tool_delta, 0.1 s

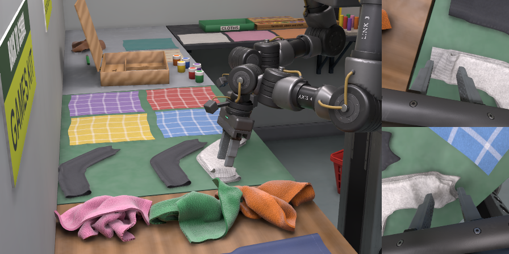R 135 605 1623, -7 99 -11, 54 13 83, 40. L 80 582 1364, -24 97 -7, -30 -1 95, 40. Base. Camera 1437, 0 34 94, 100 1 0

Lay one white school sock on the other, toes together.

R500502508501500500500 L500500500 B500500500
